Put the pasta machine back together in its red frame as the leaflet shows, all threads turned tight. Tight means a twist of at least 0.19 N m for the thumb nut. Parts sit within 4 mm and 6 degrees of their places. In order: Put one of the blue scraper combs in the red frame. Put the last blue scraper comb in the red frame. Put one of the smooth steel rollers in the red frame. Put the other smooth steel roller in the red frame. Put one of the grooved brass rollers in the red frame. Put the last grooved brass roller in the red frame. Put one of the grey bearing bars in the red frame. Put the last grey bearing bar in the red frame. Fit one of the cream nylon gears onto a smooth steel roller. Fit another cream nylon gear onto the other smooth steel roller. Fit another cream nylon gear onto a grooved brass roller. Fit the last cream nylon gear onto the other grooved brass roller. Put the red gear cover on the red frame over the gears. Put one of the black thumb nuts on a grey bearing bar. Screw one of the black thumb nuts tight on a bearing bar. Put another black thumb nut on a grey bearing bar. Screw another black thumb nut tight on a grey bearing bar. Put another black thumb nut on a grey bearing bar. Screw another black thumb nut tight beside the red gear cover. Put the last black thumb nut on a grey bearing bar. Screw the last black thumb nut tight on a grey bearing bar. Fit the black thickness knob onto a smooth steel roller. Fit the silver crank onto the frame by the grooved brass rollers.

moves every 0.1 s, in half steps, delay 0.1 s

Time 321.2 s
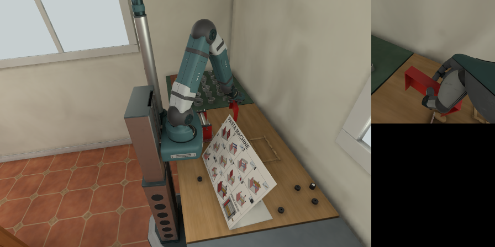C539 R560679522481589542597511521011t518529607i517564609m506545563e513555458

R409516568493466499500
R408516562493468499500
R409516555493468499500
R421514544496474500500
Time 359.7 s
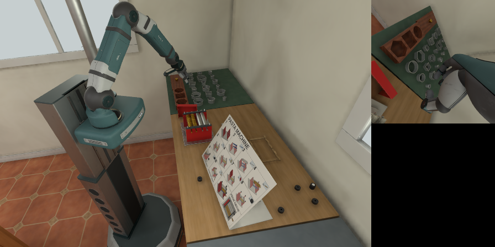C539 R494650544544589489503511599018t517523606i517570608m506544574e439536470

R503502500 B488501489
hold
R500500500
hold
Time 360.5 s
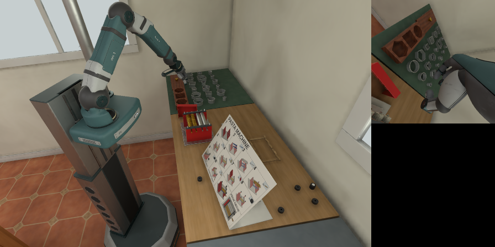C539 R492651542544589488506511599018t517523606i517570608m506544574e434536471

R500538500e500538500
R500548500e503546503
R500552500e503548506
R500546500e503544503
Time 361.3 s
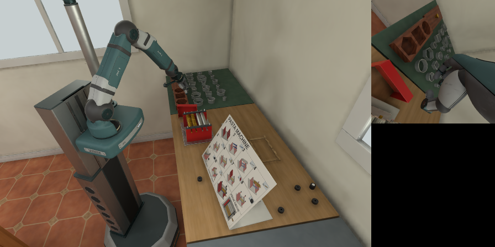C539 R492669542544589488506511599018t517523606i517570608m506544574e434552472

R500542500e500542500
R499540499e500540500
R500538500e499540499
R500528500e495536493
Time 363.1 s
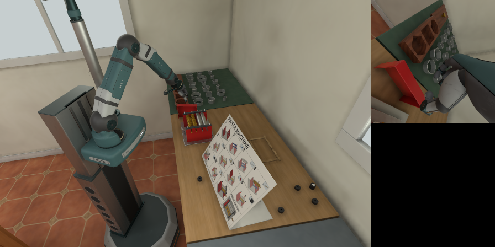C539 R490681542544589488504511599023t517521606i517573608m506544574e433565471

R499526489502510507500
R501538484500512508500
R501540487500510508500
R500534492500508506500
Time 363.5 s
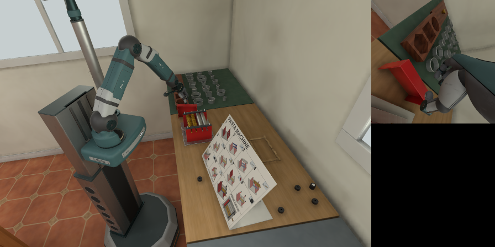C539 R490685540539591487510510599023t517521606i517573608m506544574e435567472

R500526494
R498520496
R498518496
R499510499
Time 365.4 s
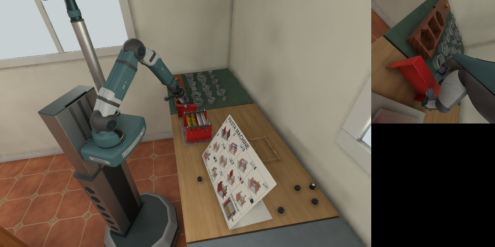C539 R490693539537592485513511599011t517527606i518564608m507544573e437571475

R500498500i502490496m500500497
R500486500m500500497
R500472503m500500497
R502458504
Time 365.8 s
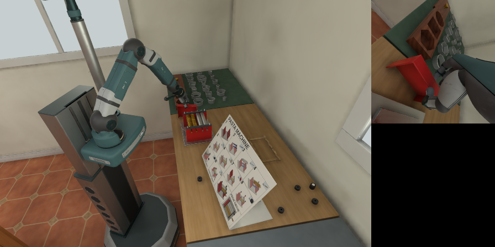C539 R490692539536592485513511599010t518528606i518563609m507544569e437570474

R500456503t499506497m500500497
R500470503
Rm500500497
hold
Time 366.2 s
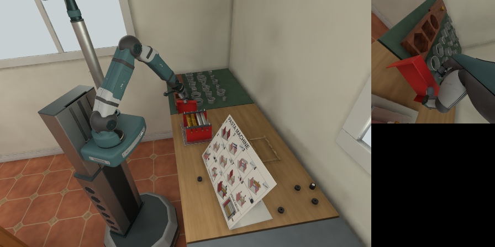C539 R490684539536592486513510599010t518529606i518564609m507544566e435567471

hold
Rm500501499
R500498500 B507500502
B518500506
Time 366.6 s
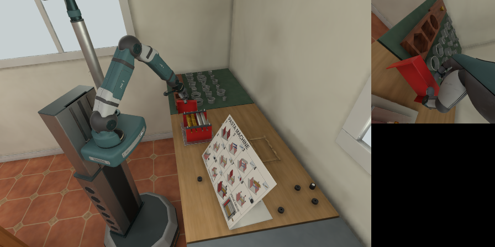C539 R490684540536592486513510599010t518529606i518564609m507544563e435567471

B532500510
B543500514
B553501517
B560501521
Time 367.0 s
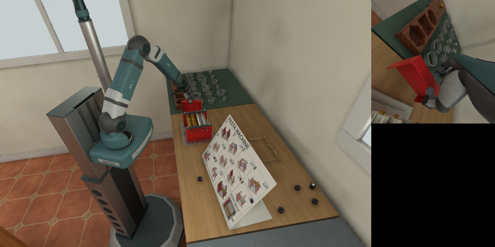C539 R502684538537592487509510599010t518529606i518564609m507545563e450567468

B564501521
B565501521
B564501521
B560501520
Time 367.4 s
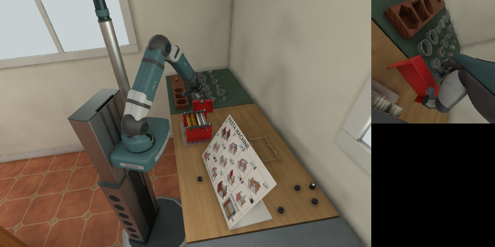C539 R521684537538592489502510599010t518529606i518564609m507545563e473567463

B552501518
B542501514
B530500509
B517500504
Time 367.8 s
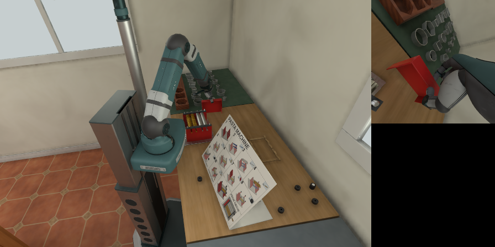C539 R534684537538592491498510599010t518529606i518564609m507545563e489567461

hold
hold
hold
hold
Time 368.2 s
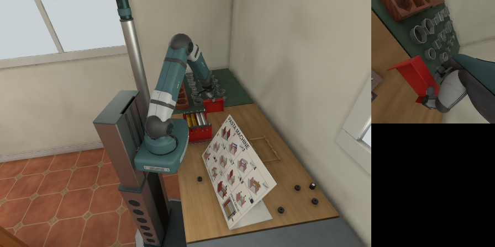C539 R535684537538592491498511599010t518529606i518564609m507545563e490567461

hold
hold
hold
R485500497500498500500
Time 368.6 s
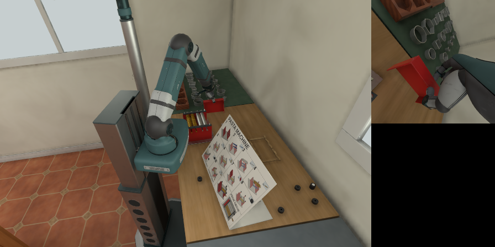C539 R535684537538592491498510599010t518529606i518564609m507545563e490567461

R467502494501496502500
R446502490500494503500
R433502487500494503500
R421504485499492506500t499505498i502490494
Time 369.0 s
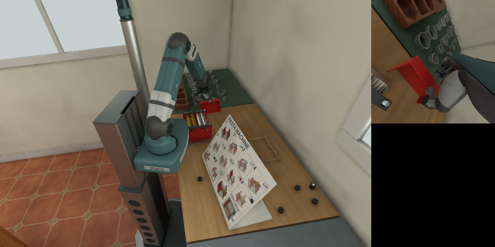C539 R527685536537592492495510599010t518529606i518564609m507545563e488565460

R412504484499490506500
R411506485498488504500
R417504487500490503500
R432504489500492503500
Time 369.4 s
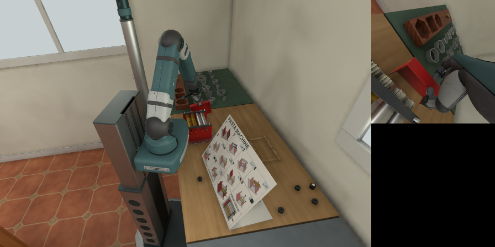C539 R508686532535593495486510598010t517529607i519563609m507545563e480561459

R447502492500494503500
R468502495500496503500
R486500499
hold
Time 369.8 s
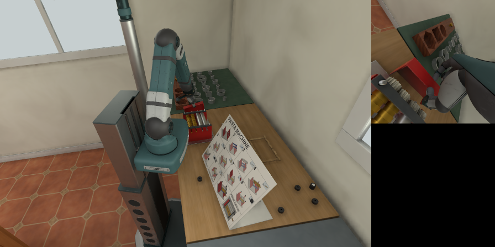C539 R501687531534594496483510598010t517529607i519563609m507545563e477560458

hold
R484496513498502504500
R469492525498504510500
R451490538496506514500
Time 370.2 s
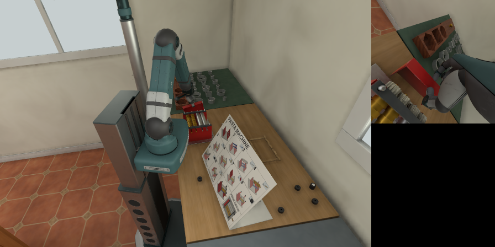C539 R498686532532595495484511598010t517529607i519563608m507545563e476560458

R442488542495508517500
R443488541497510515500
R451490535497508513500
R471494521
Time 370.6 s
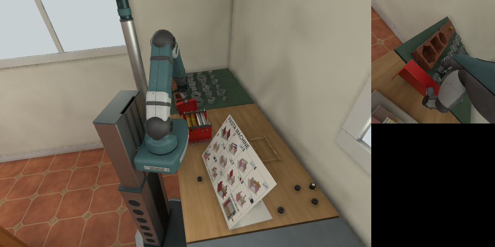C539 R487684540521597491488512599010t517529607i519563608m507545563e473561461

R488498507500502503500
hold
hold
R499502498503504503500
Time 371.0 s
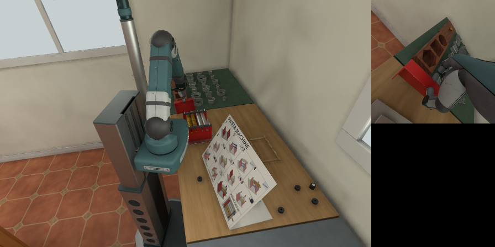C539 R484684542519598490490513599010t517529607i519563608m507545563e471562462

R500504497502510506500
R502506496503514507500
R502506496503514507500
R500506497503514507500
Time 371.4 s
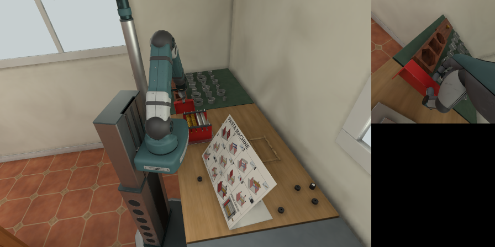C539 R484685541513599490498510599010t517529607i519563608m507545563e472562462

R500504497503514507500
R502504496503514507500
R502506496503512507500
R500508497502510506500
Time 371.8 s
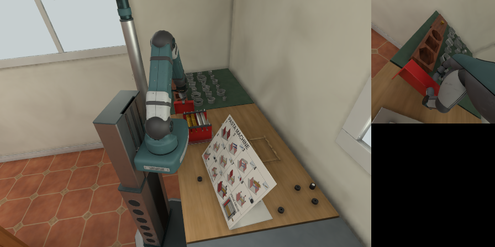C539 R484686541508599491506508599010t517529607i519563608m507545563e472562463

R500508497501508504500
R500512497
R500516500501502502500
R500518500
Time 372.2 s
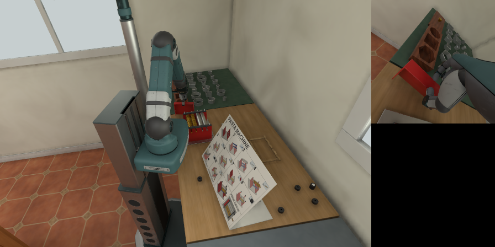C539 R484689541505600492510508599010t517529607i519563608m507545563e473563464

R500516500
hold
R500502500500500500500
hold
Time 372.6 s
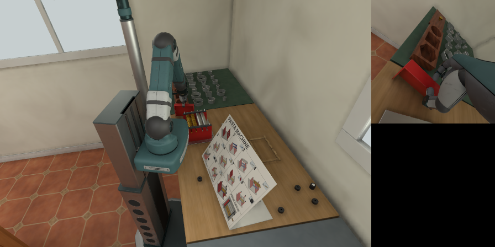C539 R484692541505600492511507599010t517529607i519563608m507545563e473565466

hold
Rt500504498i500493497
Rt500502499i500498499
Rt500499500i500501500
Rt500496500i501503500
